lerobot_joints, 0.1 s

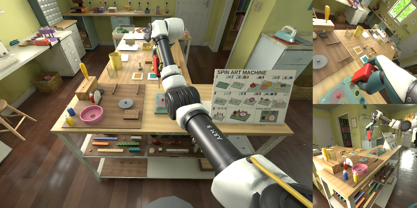R joints 72 9 53 7 -87 -5, 703 -314 270, 0 0 -100, 100 -1 0, 36, tips 14 21 124, 23 71 125, 6 72 125, -11 43 56, -22 42 51. Torso joints 390. Base. Head -23 42. Camera 78 -37 617, 67 -28 -69, -39 -92 0
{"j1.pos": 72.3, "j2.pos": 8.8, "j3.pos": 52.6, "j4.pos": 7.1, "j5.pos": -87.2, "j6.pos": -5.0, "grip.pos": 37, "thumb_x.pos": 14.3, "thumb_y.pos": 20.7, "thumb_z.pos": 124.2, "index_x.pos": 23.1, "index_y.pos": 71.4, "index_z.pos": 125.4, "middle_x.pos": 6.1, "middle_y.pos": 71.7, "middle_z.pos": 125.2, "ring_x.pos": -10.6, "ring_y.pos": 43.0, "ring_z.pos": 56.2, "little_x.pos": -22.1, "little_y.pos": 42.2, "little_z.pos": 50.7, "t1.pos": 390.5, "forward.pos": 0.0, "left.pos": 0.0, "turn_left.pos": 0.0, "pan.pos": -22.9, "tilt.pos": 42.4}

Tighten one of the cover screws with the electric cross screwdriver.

{"j1.pos": 71.6, "j2.pos": 7.1, "j3.pos": 53.4, "j4.pos": 1.0, "j5.pos": -87.2, "j6.pos": 2.7, "grip.pos": 22, "thumb_x.pos": 16.9, "thumb_y.pos": 54.8, "thumb_z.pos": 113.1, "index_x.pos": 21.6, "index_y.pos": 52.9, "index_z.pos": 120.4, "middle_x.pos": 5.3, "middle_y.pos": 55.9, "middle_z.pos": 120.0, "ring_x.pos": -10.8, "ring_y.pos": 43.3, "ring_z.pos": 56.1, "little_x.pos": -21.7, "little_y.pos": 42.3, "little_z.pos": 50.7, "t1.pos": 390.6, "forward.pos": 0.0, "left.pos": 0.0, "turn_left.pos": 0.0, "pan.pos": -22.8, "tilt.pos": 42.4}
